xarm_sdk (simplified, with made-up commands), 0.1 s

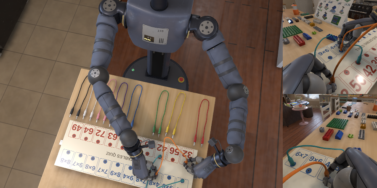R 730 136 58, -4 59 -80, 100 7 1, 0, tips 16 37 124, 16 57 126, 7 44 66, -10 40 59, -21 40 53. L 653 263 58, -21 -55 -81, -92 38 -1, 0, tips 14 -37 124, 17 -57 126, 6 -44 66, -10 -41 58, -21 -40 53. Base. Camera 854 120 1291, -36 -10 -93, -23 97 -1
right.set_servo_cartesian([730.0, 136.1, 57.6, 179.4, -36.5, 94.6])
right.set_gripper_position(0)
right.move_thumb(15.7, 36.9, 123.9)
right.move_index(16.3, 57.3, 125.7)
right.move_middle(6.5, 44.2, 66.0)
right.move_ring(-9.5, 40.5, 58.9)
right.move_little(-21.2, 40.1, 53.4)
left.set_servo_cartesian([652.9, 263.3, 58.0, -179.0, -35.9, -113.1])
left.set_gripper_position(0)
left.move_thumb(14.5, -36.7, 123.7)
left.move_index(16.7, -56.5, 125.9)
left.move_middle(6.2, -44.1, 66.1)
left.move_ring(-9.5, -40.5, 57.9)
left.move_little(-21.3, -40.3, 52.7)
base.move(0.0, 0.0, 0.0)

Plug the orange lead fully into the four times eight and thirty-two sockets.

right.set_servo_cartesian([730.9, 136.3, 40.9, 180.3, -36.0, 94.1])
right.move_thumb(18.7, 65.4, 110.9)
right.move_index(22.0, 27.4, 110.7)
right.move_middle(6.5, 44.1, 64.0)
right.move_ring(-9.6, 41.0, 57.7)
right.move_little(-21.1, 41.0, 52.0)
left.set_servo_cartesian([653.9, 263.7, 41.3, -180.0, -35.9, -112.7])
left.move_thumb(19.4, -65.7, 110.8)
left.move_index(21.8, -26.0, 110.0)
left.move_middle(6.1, -44.0, 63.7)
left.move_ring(-9.6, -41.0, 56.8)
left.move_little(-21.3, -41.3, 51.1)
base.move(-0.1, 0.0, 0.0)
